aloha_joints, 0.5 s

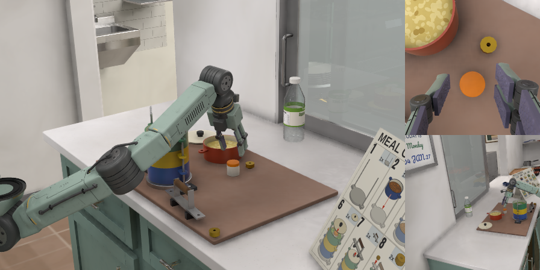R joints 29 116 -76 53 -70 94 -15, 885 68 1138, 27 28 -92, 72 -69 1, 51. Torso joints 618. Base. Camera 339 -1530 1819, 26 90 -36, 96 -28 -3
[0.515, 2.018, -1.325, 0.921, -1.228, 1.636, -0.260, 0.43, 0.618, 0.000, 0.000, 0.000]

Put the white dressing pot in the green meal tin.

[0.561, 1.972, -1.331, 1.022, -1.234, 1.583, -0.224, 0.43, 0.618, 0.000, 0.000, 0.000]
